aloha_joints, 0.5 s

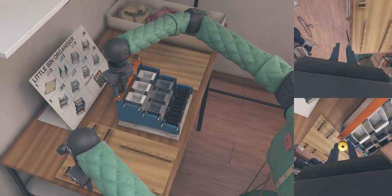R joints 101 50 -83 101 100 -103 -76, 777 -267 220, 0 1 -100, -78 -63 -1, 27. L joints 120 32 -112 89 -66 86 13, 841 133 226, 0 1 -100, -62 -79 -1, 22. Torso joints 486. Camera 679 604 1105, -1 -69 -73, -100 2 0
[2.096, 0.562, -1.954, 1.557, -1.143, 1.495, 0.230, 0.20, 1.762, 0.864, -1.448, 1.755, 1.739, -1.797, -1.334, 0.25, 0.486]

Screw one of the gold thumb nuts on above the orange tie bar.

[2.096, 0.562, -1.954, 1.558, -1.143, 1.495, 0.230, 0.20, 1.755, 0.864, -1.452, 1.733, 1.731, -1.805, -1.358, 0.20, 0.486]
